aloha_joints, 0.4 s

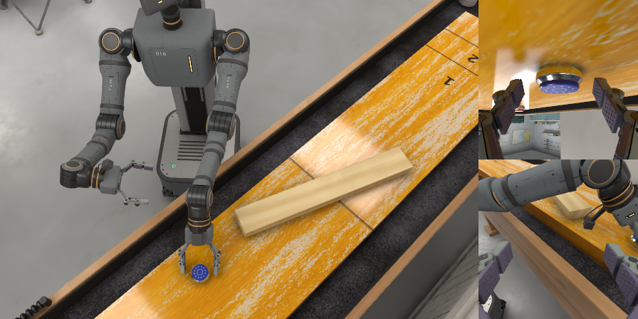R joints 51 3 72 80 -101 122, 600 -17 136, -4 96 -27, 100 4 0, 106. L joints 64 -8 45 -8 -66 6, 822 143 25, 69 0 -72, 0 100 0, 85. Torso joints 468. Camera 1157 302 1216, -52 -4 -85, -5 100 -2
[1.125, -0.135, 0.794, -0.139, -1.156, 0.101, 0.80, 0.894, 0.046, 1.265, 1.401, -1.770, 2.125, 1.00, 0.468]

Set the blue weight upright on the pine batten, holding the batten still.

[1.126, -0.134, 0.792, -0.138, -1.153, 0.101, 0.42, 0.894, 0.046, 1.264, 1.401, -1.770, 2.125, 1.00, 0.468]
